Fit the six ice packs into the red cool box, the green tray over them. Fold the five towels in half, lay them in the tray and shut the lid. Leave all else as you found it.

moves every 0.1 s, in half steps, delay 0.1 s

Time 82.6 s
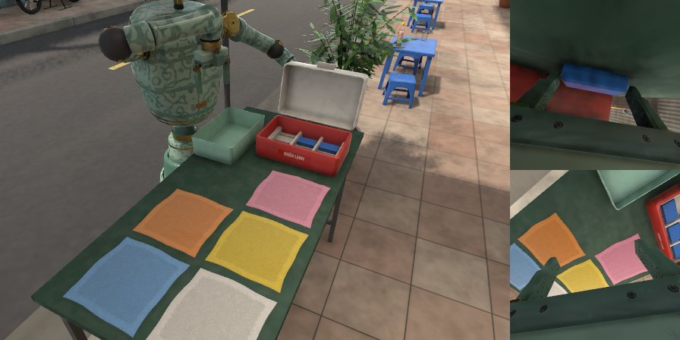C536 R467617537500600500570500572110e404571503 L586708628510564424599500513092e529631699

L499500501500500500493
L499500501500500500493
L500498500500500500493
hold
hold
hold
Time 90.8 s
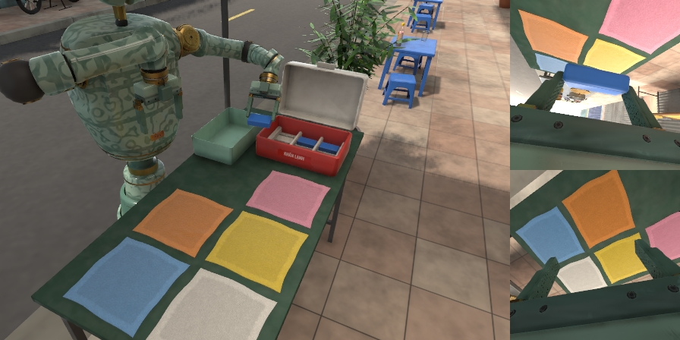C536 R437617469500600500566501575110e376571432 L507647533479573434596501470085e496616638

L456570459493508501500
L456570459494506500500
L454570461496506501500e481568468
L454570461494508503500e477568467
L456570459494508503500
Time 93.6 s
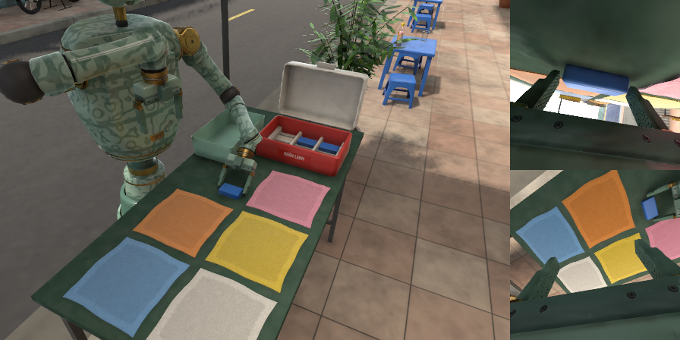C536 R437617469500600500566500575110e376571432 L482708510467564431590500457098e476657615

L501444501510494496500
L500442500516488496500
L500458500517480498500
L501478499517474498500
L501488499517472500500
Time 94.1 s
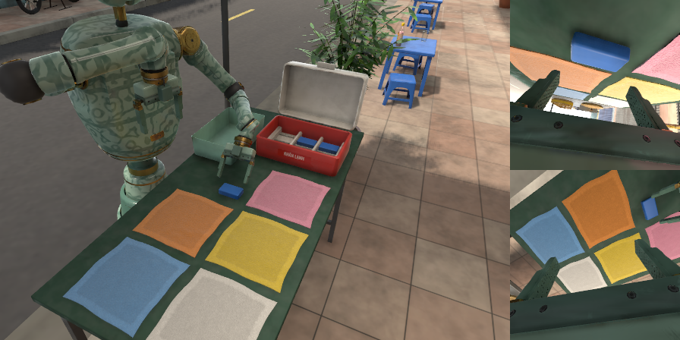C536 R437617469500600500566500575110e376571432 L482696510475573436594502465098e481653616

L501490499517470500500
L501492499516470499500
L501492499516470499500
L501490499517470498500
L500490500518468499500
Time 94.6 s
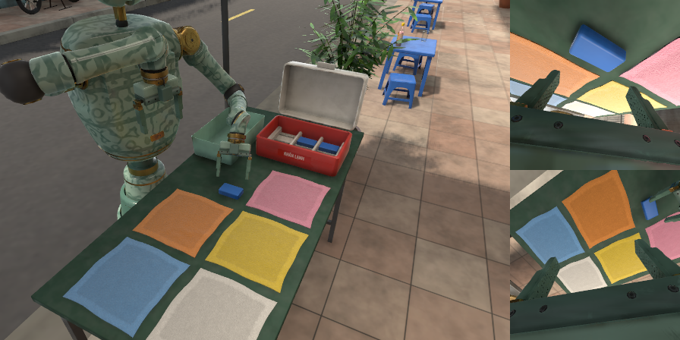C536 R437617469500600500566500575110e377571432 L483693510492582443600504492098e481654613

L501492501517468500500
L501492501516470499500e491514467
L501492501516470499500
L501492501516468499500
L500494500514468500500
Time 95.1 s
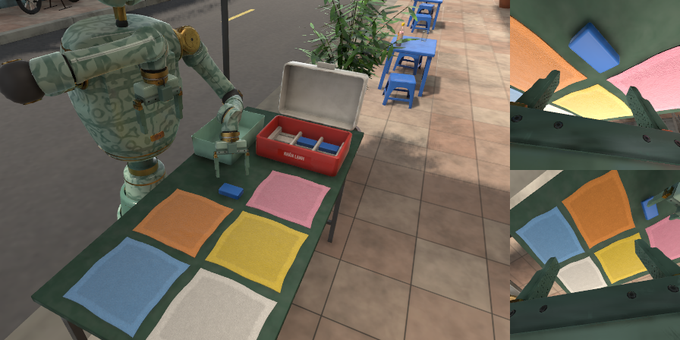C536 R437617469500600500566501575110e377571432 L483691510507590456598503521098e479657605

L499498501511468503500
L500502503510468505500
L500504503508466503500
L499504501507466504500
L499504501506466506500
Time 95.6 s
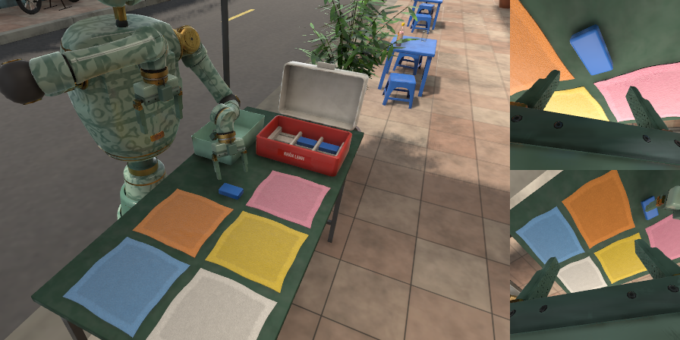C536 R437617469500600500566501575110e377571432 L483691510516594470587501549098e476660596

L499506501506468506500
L497506503506468506500
L497506503506466506500
L500504503506466503500
L499504501506470503500
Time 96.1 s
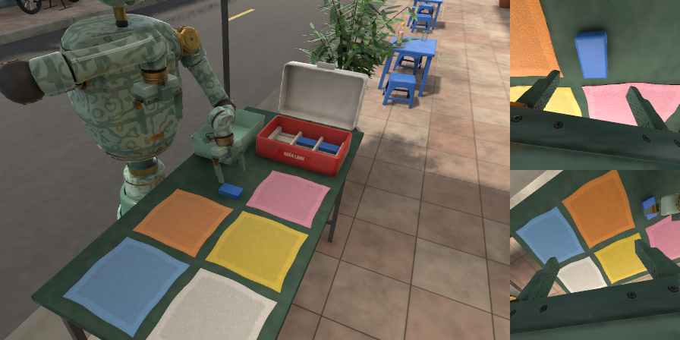C536 R437617469500600500566500575110e377571432 L483693511518596480568502574098e471663590

L497504503504474504500
L497504503504476504500
L499504501503480503500
L500502500503484503500
L500500500503488500500
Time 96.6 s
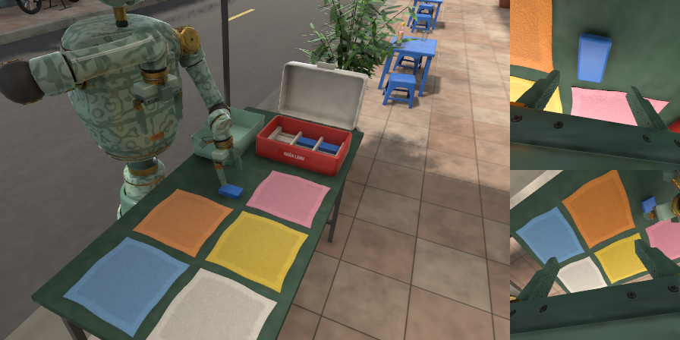C536 R437617469500600500566500575110e377571432 L482694511519598489548501588098e466665585

L499500501
L499500501500498500500
hold
hold
Le521490505
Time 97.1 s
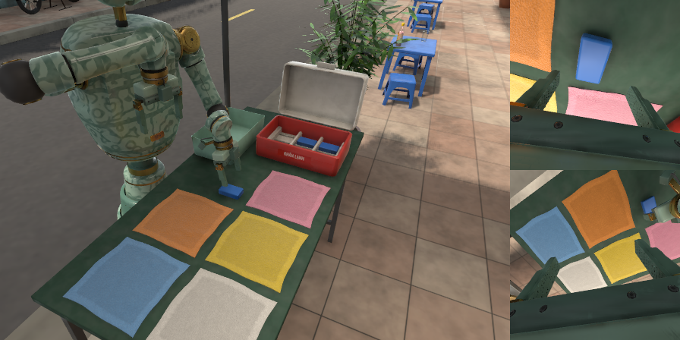C536 R437617469500600500566500575110e377571432 L482694511519598491543500590098e465665584

L500498500e558472511
L500498500e582456514
Le586446509
Le582440505
Le576434499
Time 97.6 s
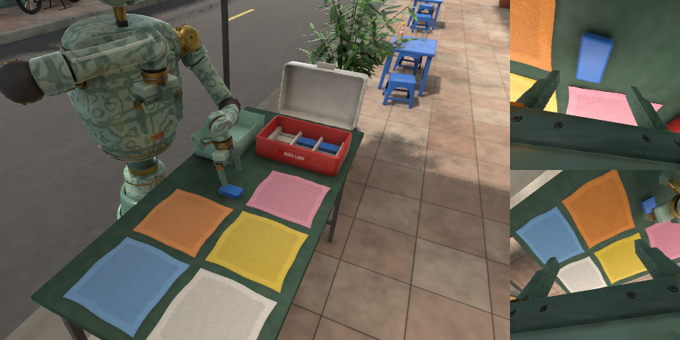C536 R437617469500600500566500575110e376571432 L482694511519598491543500590098e479657586

Le569432495
Le563430490
Le556428486
Le549426482
Le542424477
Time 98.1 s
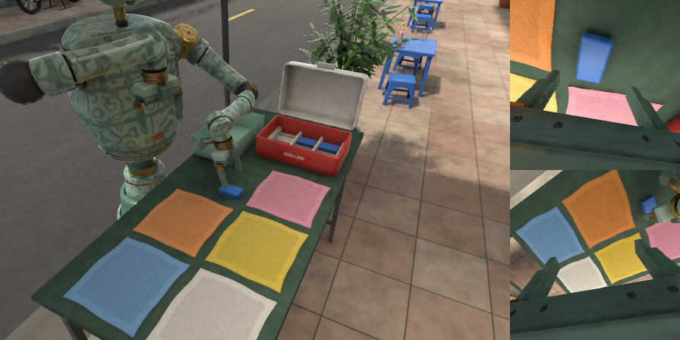C536 R437617469500600500566501575110e376571432 L482694511519598491543500590098e497639584

Le536424474
Le523444481
hold
hold
hold
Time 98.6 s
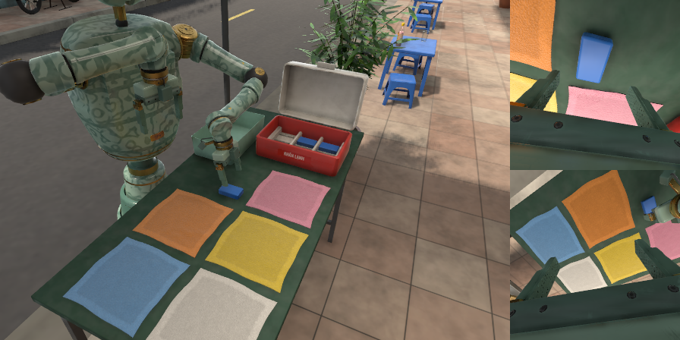C536 R437617469500600500566500575110e376571432 L483694511519598491543500590098e504624579

L494514497500500500493
L492530494
L492538494500500500493
L493538496
L497538497500500500493
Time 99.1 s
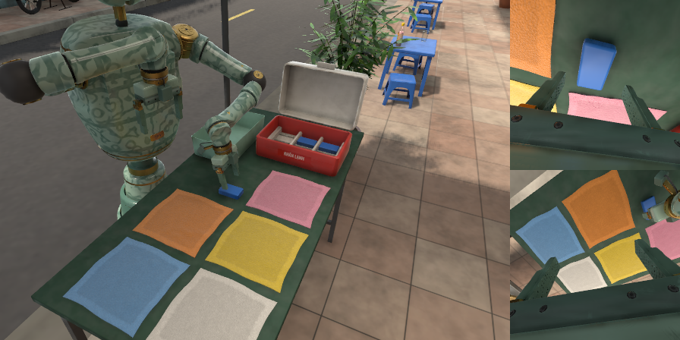C536 R437617469500600500566500575110e376571432 L481699510519598491543500590083e503627578

L499534499
L500528500500500500497
L499524501
L499514501
hold
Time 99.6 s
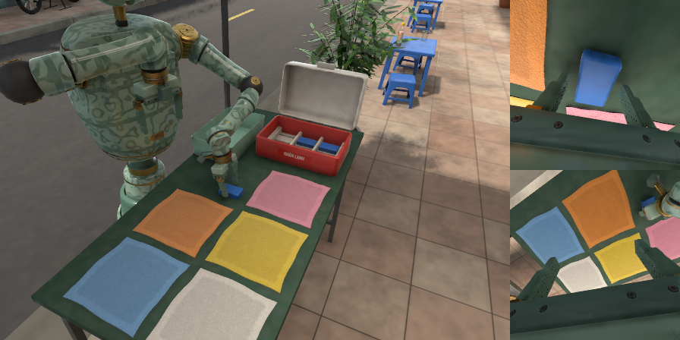C536 R437617469500600500566500575110e376571432 L481708510519598492543500590073e500632577

hold
L499500501500500500493
hold
L500498500500500500493
L500498500
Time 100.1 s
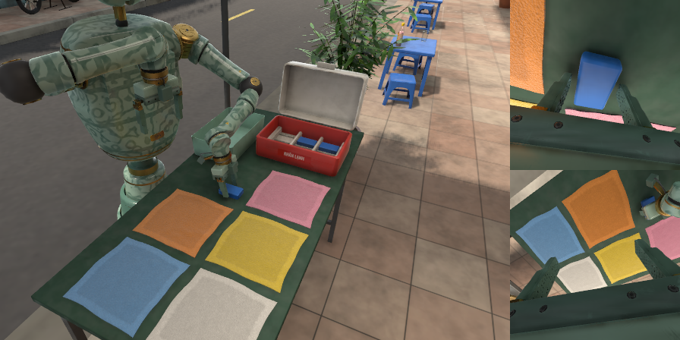C536 R437617469500600500566500575110e376571432 L481709510519598492543500590066e500632577

L500498500500500500493
hold
L499500501499500499493
hold
L499500501
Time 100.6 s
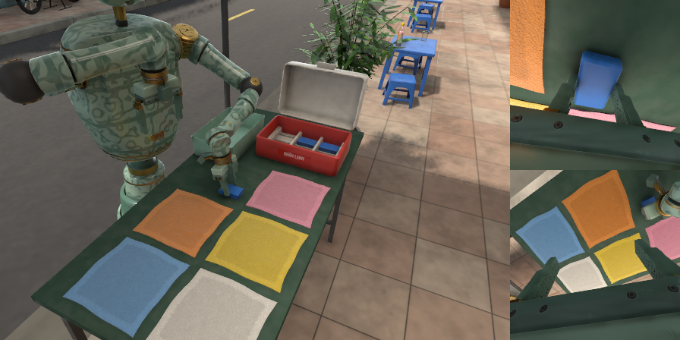C536 R437617469500600500566500575110e376571432 L481709510519598491543500590050e500632577

hold
L499500501500500500493
L499500501500500500504
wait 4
L501480501
L503458503
L506436503
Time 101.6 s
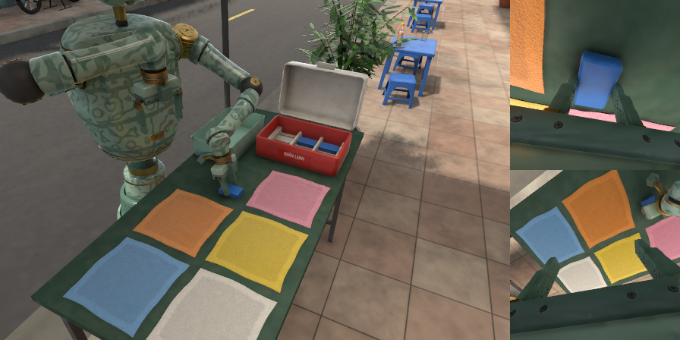C536 R437617469500600500566500575110e376571432 L481708510519598491543500590050e500632577

L506424506
L508412506e527446505
L510408510e527440508
L516416523
L527430540501500501500
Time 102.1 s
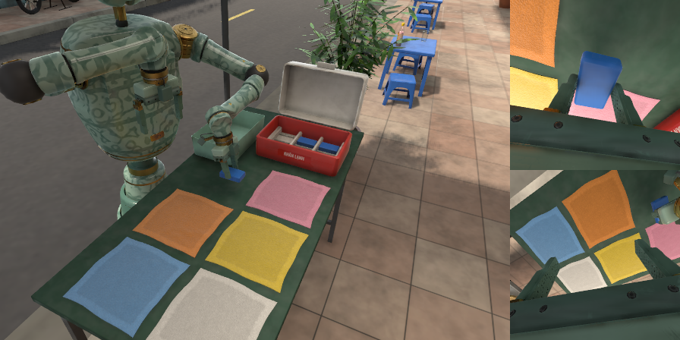C536 R437617469500600500566500575110e376571432 L483687512519598491543500590050e506620580

L539456559
L548480573500500500500
L550496579
L550498582
L549496581
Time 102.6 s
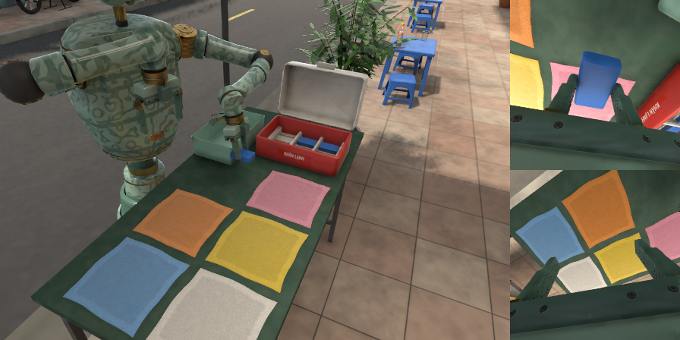C536 R437617469500600500566500575110e376571432 L493677527519598491543500590050e510612599

L549496581
L549498581
L550496579501502499500
L550496579
L549496581
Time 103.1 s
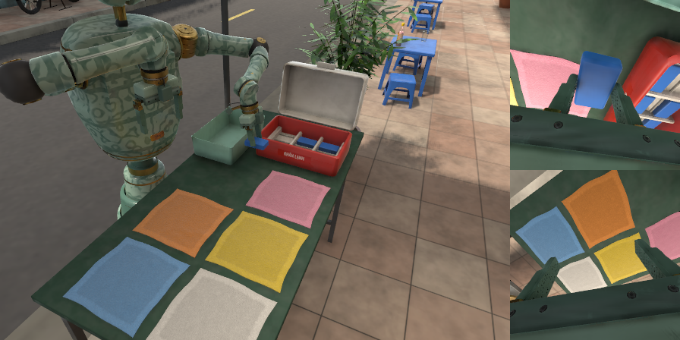C536 R437617469500600500566500575110e376571432 L507677549519598491544500590050e506607624

L549496581
L549496578
L549496581
L549496581
L547496579
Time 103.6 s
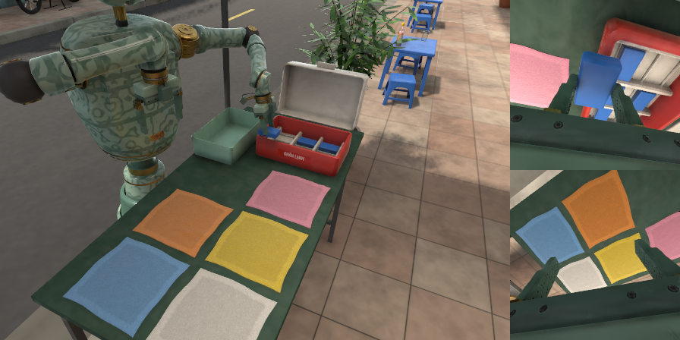C536 R437617469500600500566500575110e376571432 L520676570519598491544500590050e496600643

L549496578
L550498579
L547502579
L545510579
L540522575
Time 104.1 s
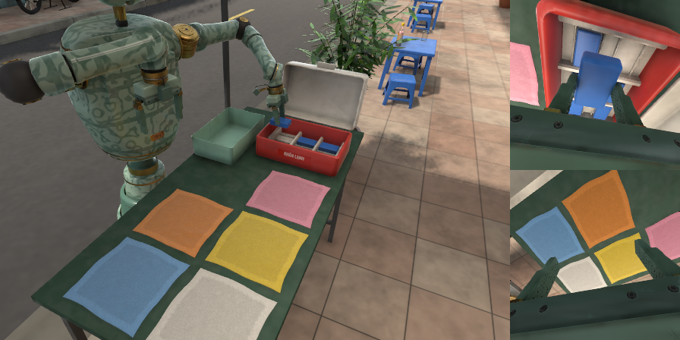C536 R437617469500600500566500575110e376571432 L533676591519598491544500590050e487594653

L530538557
L519550540500502500500
L508554520
L503550506
L500542500
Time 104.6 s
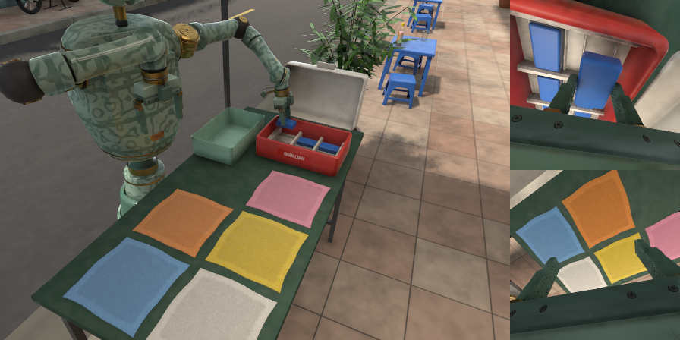C536 R437617469500600500566500575110e376571432 L540687604519598490545500589050e487595653

L499532501
L497518500
hold
hold
hold
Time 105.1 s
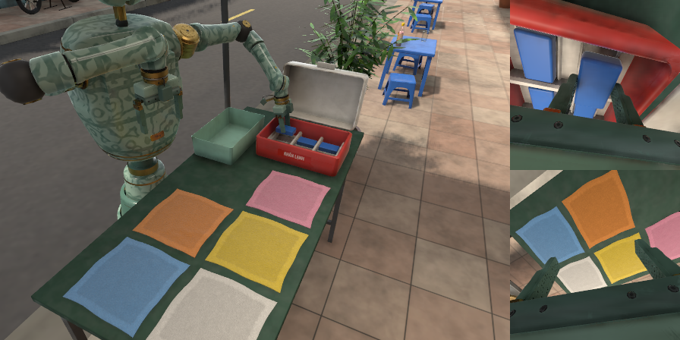C536 R437617469500600500566500575110e376571432 L540694604519598491545500589050e489597651

L500510500
L501524499
L501530499
L501528499
L500524500
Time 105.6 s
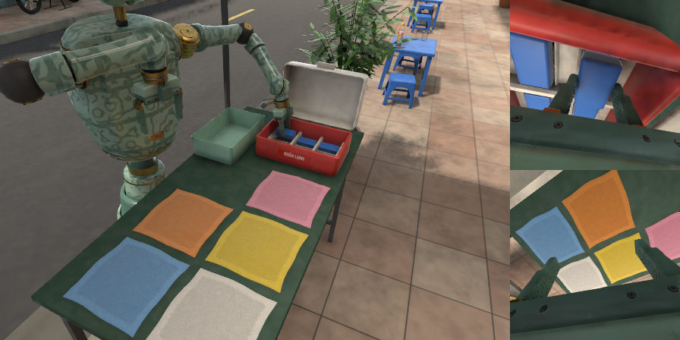C536 R437617469500600500566500575110e376571432 L541699604519598491544500590050e490599650

L499520501
L499516501
L500512500
L500506500
hold
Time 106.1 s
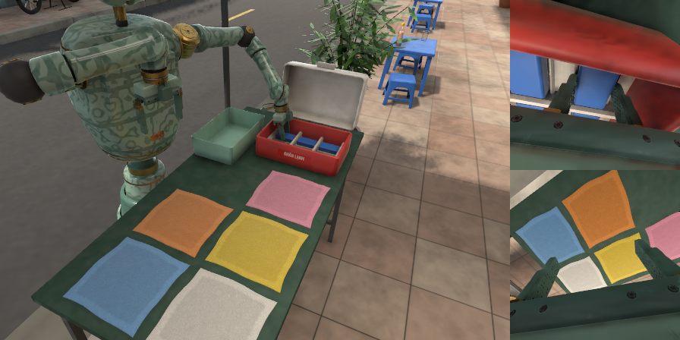C536 R437617469500600500566500575110e376571432 L541704604519598491545500590050e492602647

L497500500
hold
L500500500500500500512
L500500500
hold
hold
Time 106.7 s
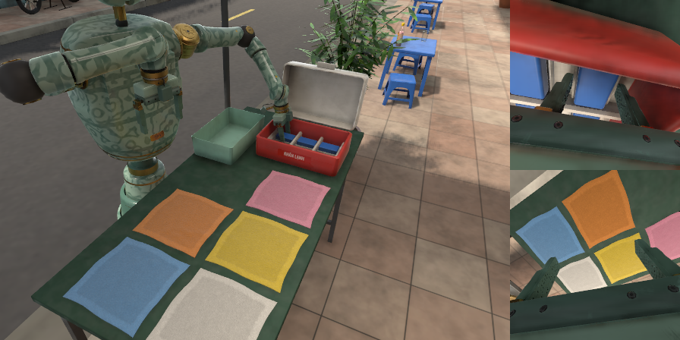C536 R437617469500600500566500575110e376571432 L541704604519598491545500589062e492602647

hold
hold
L499478501
L497454500
L499432499
L497420497500498500500
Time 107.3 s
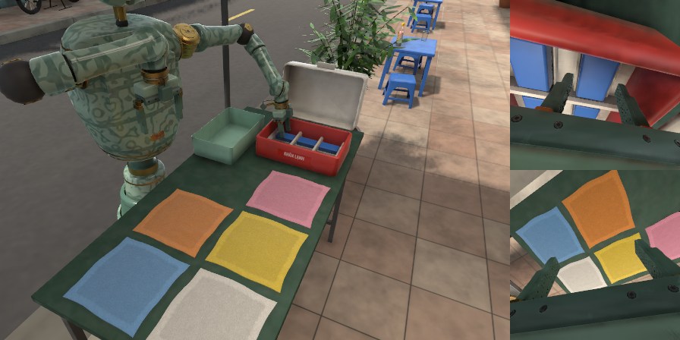C536 R437617469500600500566501575110e376571432 L540698604519598491545500589062e491600649

L492414497500494503500
Re500498500 L486416494500488503500e472480526
L479438492498478504500
L472464491498468504500
L466482491500466506500
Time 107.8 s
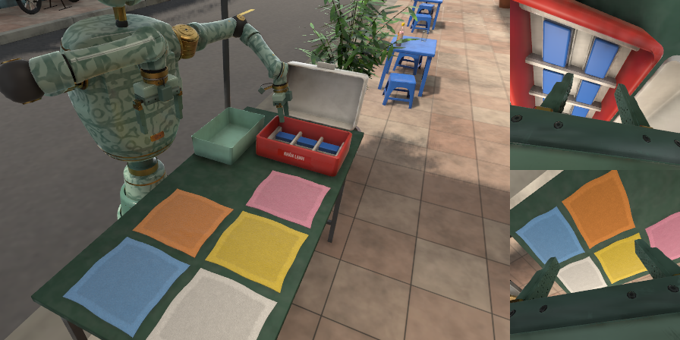C536 R437617469499600500566501575110e376571432 L537679603518598493533501594062e484593656

L465488489500466506500
L465490489498466507500
L468490489498466507500
L468490489500464506500
L466490491498464504500
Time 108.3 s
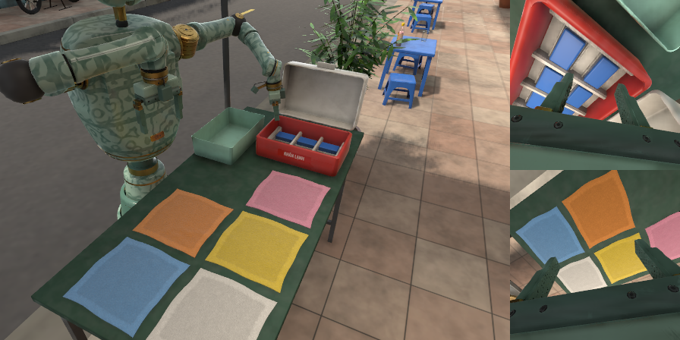C536 R437617469500600500566500575110e376571432 L528676600514599497501503600062e483592657

L466490491498466504500
L466490491500466506500
L466490488500466506500
L466490488498466507500
L466490491497466506500
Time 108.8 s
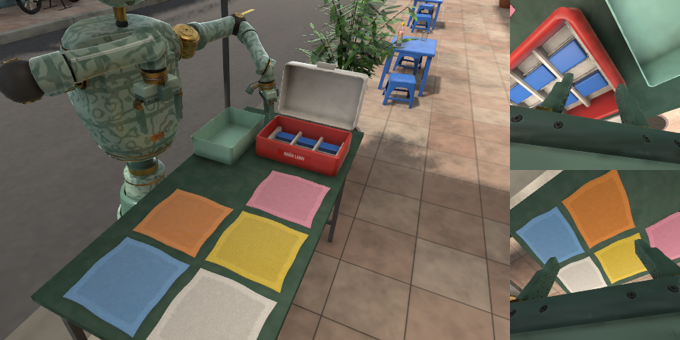C536 R437617469500600500566501575110e376571432 L519673597510599501469502595062e483592657

L466490491498466504500
L466490491500464506500
L466492488500466506500
L465496489500466506500
L466500491498466504500
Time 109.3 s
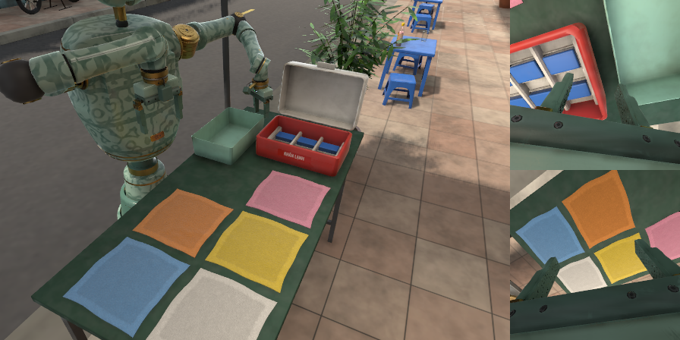C536 R437617469500600500566500575110e376571432 L510671594505600502441501581062e483591657

L468508492497466503500
L468516492497466503500
L470522495497468503500
L473524495497472503500
L477524497497476503500
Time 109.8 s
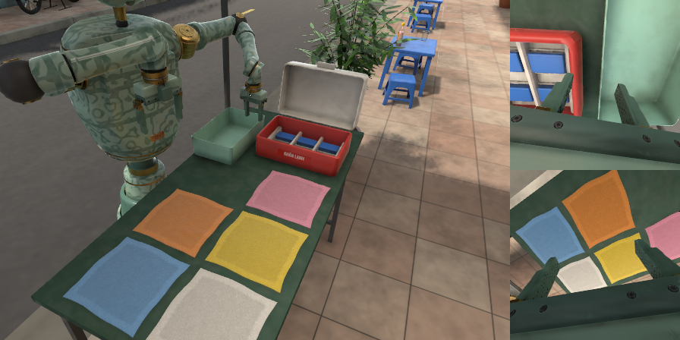C536 R437617469500600500566500575110e376571432 L502674592502600502419500559062e483591656

L480522499497478503500
L484516498499482501500
L487512498499488501500
hold
L497502500500498500500
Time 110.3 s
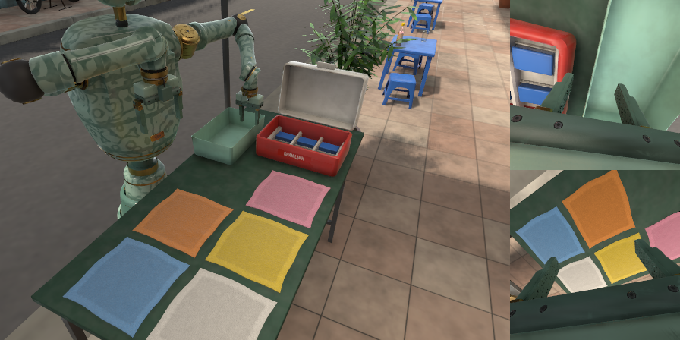C536 R437617469500600500566500575110e376571432 L498679592500600500411500545062e484592656

hold
hold
L500514500500500500493
L501530501
L503540500500500500493
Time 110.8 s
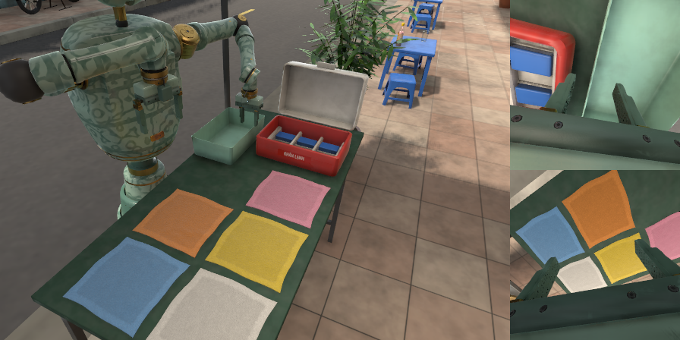C536 R437617469500600500566500575110e376571432 L498682592500600500410500544055e485593655

L503540500
L503538500500500500493
L503534500
L501530501499500499494
L500524500
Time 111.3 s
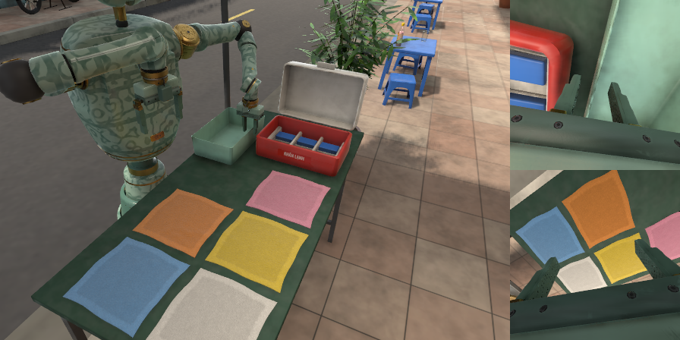C536 R437617469500600500566500575110e376571432 L499692592500600500410500544035e488597652

L500512500
hold
hold
L500500500500500500465
hold
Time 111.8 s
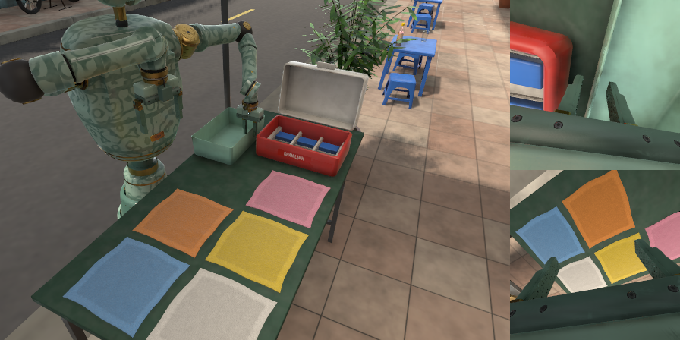C536 R437617469500600500566500575110e376571432 L499694592500600500410500544022e489598651

hold
hold
hold
hold
L500484500
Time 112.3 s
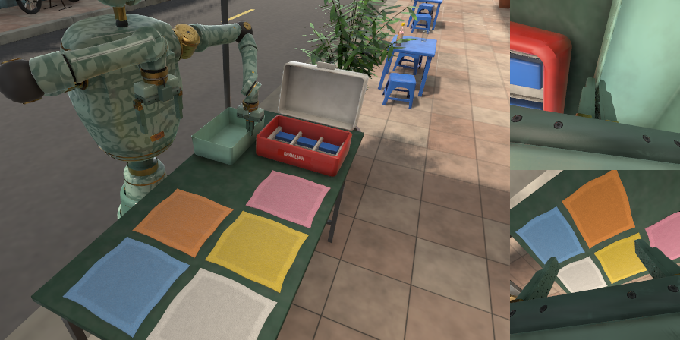C536 R437617469500600500566500575110e376571432 L499694592498600500410498544003e489599651

L500466500
L501454499
L499448501
L500444500
L500444500e483486517
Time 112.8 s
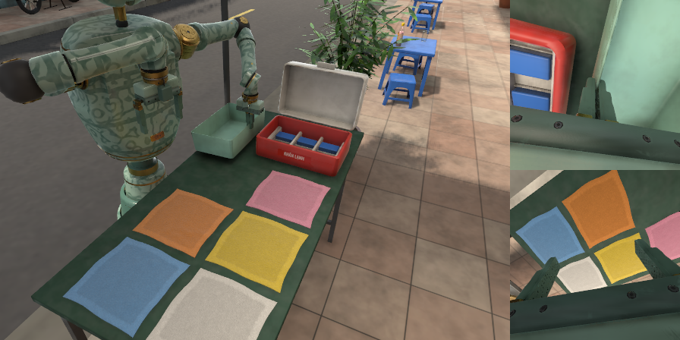C536 R437617469500600500566500575110e376571432 L499684592500600500410500544002e486594654

L499446501e483494514
L499450501
L497456500
L500464500
L500468500
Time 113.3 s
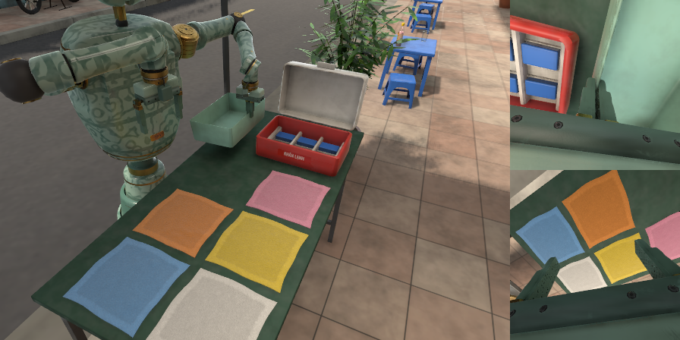C536 R437617469500600500566501575110e376570432 L499671592500600500410500544002e482591658

L499474501
L499484501
hold
hold
hold
L499500499501500501500
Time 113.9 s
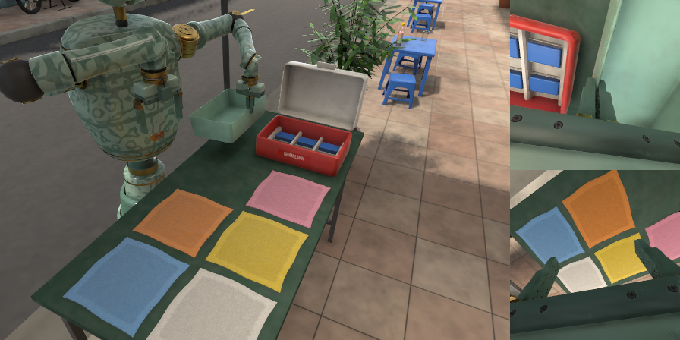C536 R437617469500600500566500575110e376570432 L499667592500600500410500544002e480590659

L500498497
L502494487501506501500
L501492475501514501500
L501488463503520503500
L503486456501524504500
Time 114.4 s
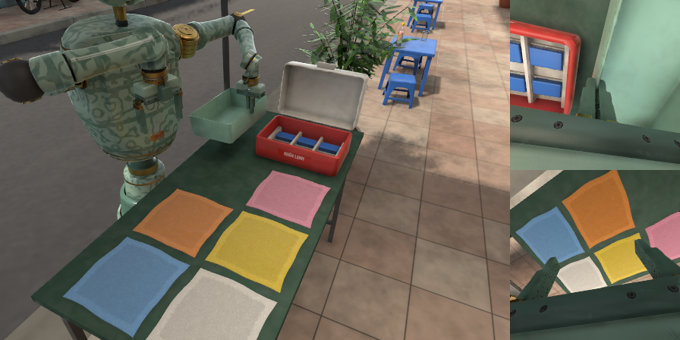C536 R437617469500600500566501575110e376570432 L499666589500600501413499549002e483591657

L504486455501526504500
L506488453503526503500
L507488455503524503500
L508490456501526504500
L511492459500526503500
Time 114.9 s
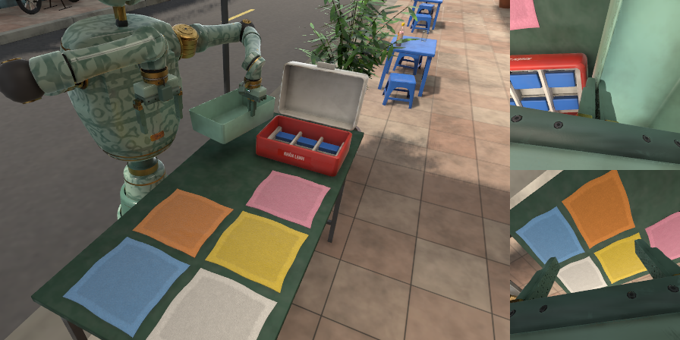C536 R437617469500600500566501575110e376570432 L500663577497600503426496567002e493597646

L514494459500526500500
L515494461500526500500
L517494462501526501500
L517496465501526501500
L518498467500526500500
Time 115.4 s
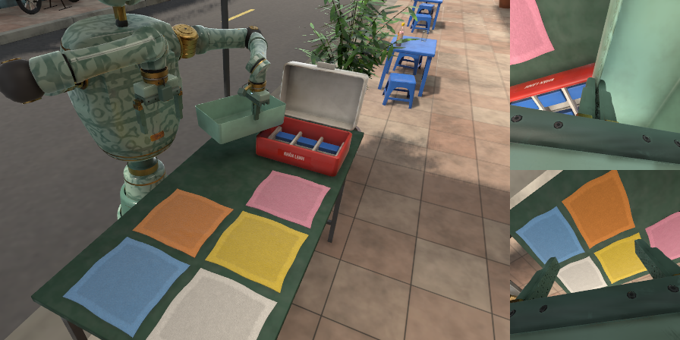C536 R437617469500600500566501575110e376570432 L504661566497600504445495584002e501601636

L519498468500526500500
L522496471501526499500
L523496475503526500500
L523498478501526501500
L526498484500526500500
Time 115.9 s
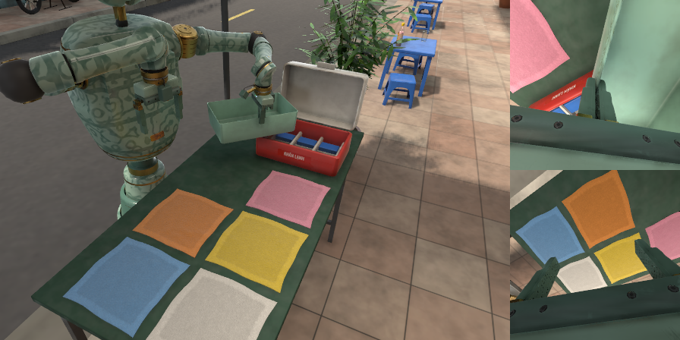C536 R437617469500600500566501575110e376570432 L510661558498600506468494595002e505604627

L527498488500526500500
L529500492500524500500
L530500494500524500500
L533498497501526499500
L534498501501526499500
